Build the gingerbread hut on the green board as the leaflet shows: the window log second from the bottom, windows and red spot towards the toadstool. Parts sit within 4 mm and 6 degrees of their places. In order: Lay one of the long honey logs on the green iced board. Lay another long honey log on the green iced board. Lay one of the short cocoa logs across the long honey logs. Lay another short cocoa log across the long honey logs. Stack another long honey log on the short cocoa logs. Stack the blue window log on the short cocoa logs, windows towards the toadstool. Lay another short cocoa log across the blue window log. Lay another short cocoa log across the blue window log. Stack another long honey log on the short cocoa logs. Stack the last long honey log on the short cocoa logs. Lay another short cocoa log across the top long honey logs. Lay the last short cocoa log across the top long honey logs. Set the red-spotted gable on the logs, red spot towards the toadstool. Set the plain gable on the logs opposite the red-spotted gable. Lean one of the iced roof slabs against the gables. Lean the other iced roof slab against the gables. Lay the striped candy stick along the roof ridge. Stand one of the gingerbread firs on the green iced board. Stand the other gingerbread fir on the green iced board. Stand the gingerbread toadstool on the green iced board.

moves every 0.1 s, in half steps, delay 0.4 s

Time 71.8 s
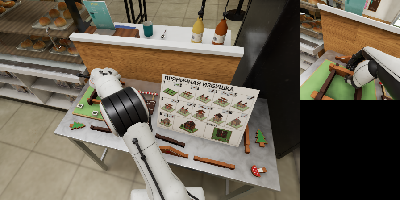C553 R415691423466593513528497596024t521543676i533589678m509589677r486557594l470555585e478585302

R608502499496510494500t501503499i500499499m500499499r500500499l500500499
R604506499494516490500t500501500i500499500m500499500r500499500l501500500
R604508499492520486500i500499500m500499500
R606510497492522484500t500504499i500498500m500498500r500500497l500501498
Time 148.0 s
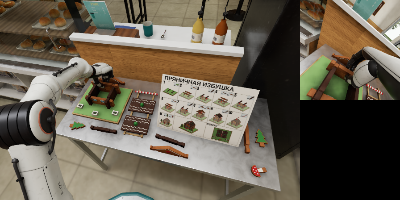C553 R414685423500600505529496596022t521545676i534588677m509588677r486559583l469558575e423579293

R502478498r500500503l501500502
R504458496t500504500i500496500m500497500r500499503l501498503
R518444480502502500500t500506500i500494500m500495500
R537446459500506500500m500495500
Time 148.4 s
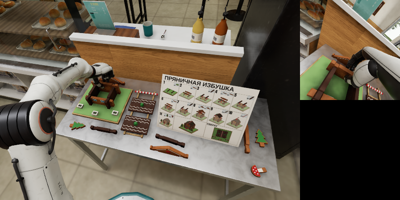C553 R414685423500600505529496596025t521543677i534589678m509589678r486558590l469558581e423579293

R559458439500510500500t500503499i500497499m500498499
R571478427498514500500t500501500m500499500
R577490421498518500500
R577492419498522498500
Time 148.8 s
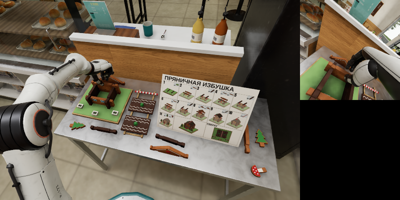C553 R416676420500600506530495595016t521548677i534585678m509586678r486557594l469556584e424576289

R579494419498524498500
R581496421498522498500
R583498425498522498500
R585498429498522498500
